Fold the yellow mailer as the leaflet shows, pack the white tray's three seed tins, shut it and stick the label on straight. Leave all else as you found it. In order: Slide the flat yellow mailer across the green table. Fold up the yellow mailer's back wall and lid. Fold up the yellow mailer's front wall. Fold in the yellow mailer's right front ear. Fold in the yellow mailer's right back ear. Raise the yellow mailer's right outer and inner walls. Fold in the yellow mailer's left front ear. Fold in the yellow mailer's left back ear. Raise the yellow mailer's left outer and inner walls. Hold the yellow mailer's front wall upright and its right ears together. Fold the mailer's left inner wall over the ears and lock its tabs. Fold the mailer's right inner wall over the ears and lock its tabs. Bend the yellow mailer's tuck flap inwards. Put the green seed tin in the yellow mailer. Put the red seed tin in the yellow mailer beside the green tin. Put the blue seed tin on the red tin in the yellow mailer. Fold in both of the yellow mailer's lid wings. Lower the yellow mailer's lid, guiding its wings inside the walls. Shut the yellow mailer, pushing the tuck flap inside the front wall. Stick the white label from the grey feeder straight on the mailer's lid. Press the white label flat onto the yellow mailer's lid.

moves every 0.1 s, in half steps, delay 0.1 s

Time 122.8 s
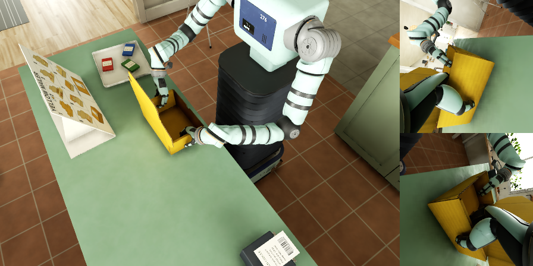C555 R451726447458589484550508414019t514526604i518559605m503557605e480704537 L482731397457589484550509414005t512468603i518450605m504449605e579708401

R499498504497500497500t500507498i500492498m500496499
Rt500508498m500495499
R500498502498498500500i500491498
R500498502498498500500t501509497m500495498e505504497
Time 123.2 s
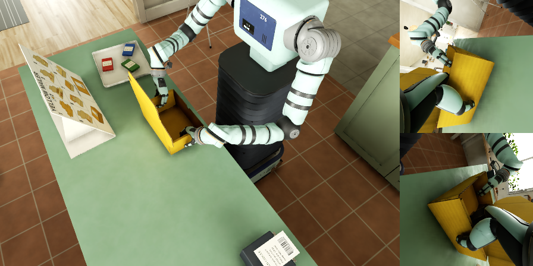C555 R451726447459589482551506414017t513527604i518558605m503557605e481704538 L482731397457589484550509414005t512468603i518450605m504449605e579708401

R500498502499498498500t501511496i499489497m501494498
R500498502499498498500t501512496
R500498502496498499500t501513496i500489497m501494498
Rt501514495i500488497m500494498
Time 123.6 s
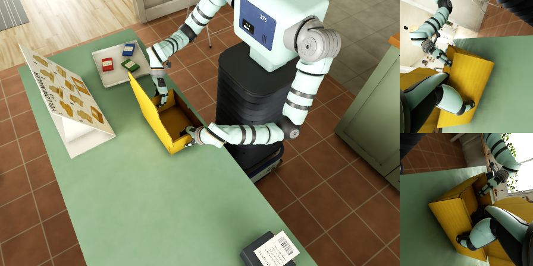C555 R450726447461590479552503415016t513528603i517557605m504556605e481704538 L482731397457589484550509414005t512468603i518450605m504449605e579708401

R501498502497498497500
R500498502495498497500t501516494i499487496m500493497
R500498502495498497500
R500496502493496496500t502518493i499485495m500492497
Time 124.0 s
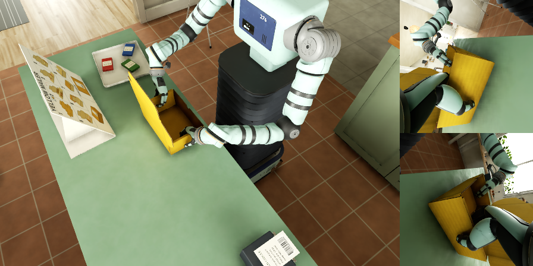C555 R450726447463590476554499416015t513528603i518557605m503556605e482705539 L482731397457589484550509414005t512468603i518450605m504449605e579708401

R500496502491494496500
R500496502491494494500t502519492i500484495m500491497
R501496502491496494500
R501496502491496494500t502521491i499483494
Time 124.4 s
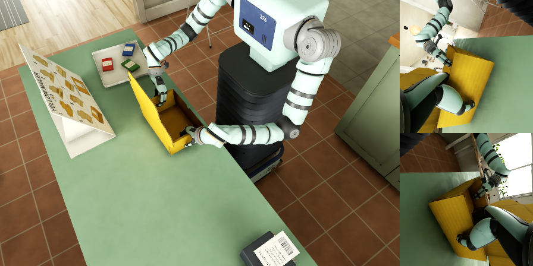C555 R450726447468589468557491418014t513529603i518556605m503555605e482705540 L482731397457589484550509414005t512468603i518450605m504449605e579708401

R500496502491494494500
R500496502491494496500t503522490i499482493m501490496
R501496502489494495500
R501496502489494493500t503523489i500480492m501489495
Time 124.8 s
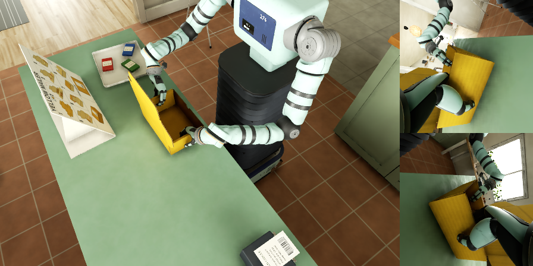C555 R450726447473588461560483421013t514530602i518556605m504555605e483705541 L482731397457589484550509414005t512468603i518450605m504449605e579708401

R500496502491496494500
Rt503524489i499479492m500488495
hold
hold
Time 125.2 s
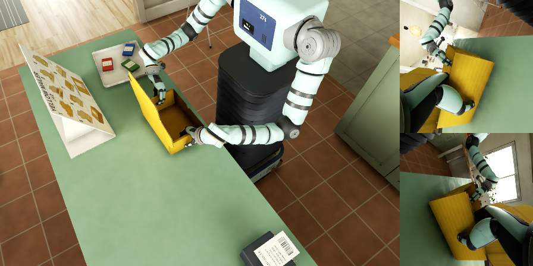C555 R450726447476587457560479423009t514532602i520553605m504553605e483705542 L482731397457589484550509414005t512468603i518450605m504449605e579708401

hold
Rt502524489m500490496
hold
R504498499498498500500
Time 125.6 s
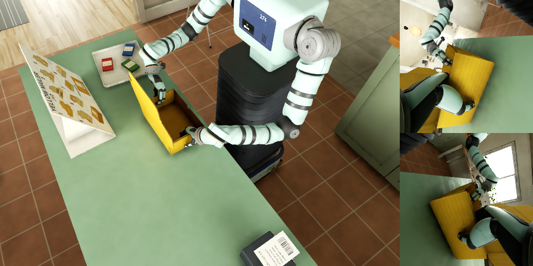C555 R450726447476587457560479423004t514533602i520549604m503550604e483705542 L482731397457589484550509414006t512468603i518450605m504450605e579708401

Rt503523488
R502496499497498497500i497485494
R502496499497498497500
R502496499497498497500
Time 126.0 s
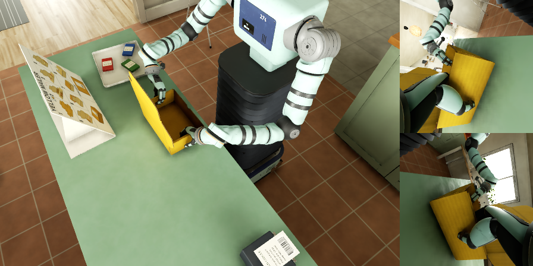C555 R450726447478587455561476425004t514534602i518549604m503550604e483705542 L482731397457589484550509414006t512468603i518450605m504450605e579708401

R502496499497498497500
R502496499496498499500
R502496499496498499500
R502496499497498497500
